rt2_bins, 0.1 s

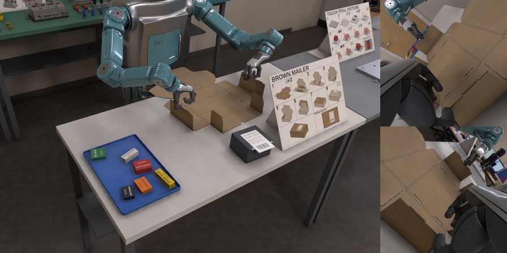R 587 -209 76, 14 8 -99, 0 100 8, 20, tips 16 23 105, 17 72 108, 6 44 74. L 589 196 76, 14 -8 -99, 0 100 -8, 20, tips 16 -23 105, 17 -73 108, 7 -43 75. Base. Camera 1520 -1017 905, -59 54 -60, 64 77 6

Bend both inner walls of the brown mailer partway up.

0 126 129 130 128 128 128 206 128 128 128 128 128 128 128 128 128 127 127 129 128 128 128 204 128 128 128 128 128 128 128 128 128 128 128 128
